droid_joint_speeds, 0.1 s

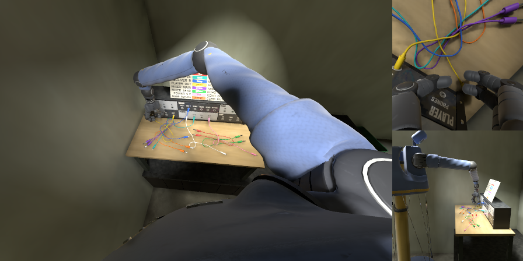R joints 87 5 -117 61 -63 10 53, 903 55 70, 0 0 -100, -13 99 0, 22, tips 0 -23 159, 15 21 160, -15 21 161. Torso joints 908. Head -19 53. Camera 129 -9 857, 57 -20 -80, -32 -95 1

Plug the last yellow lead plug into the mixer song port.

[-0.08, -0.02, -0.03, -0.10, 0.05, -0.01, -0.06, 0.86, 0.000, 0.000, 0.000, 0.000, 0.000, 0.000, 0.000, 0.000, 0.000, -0.001, 0.00, 0.00]
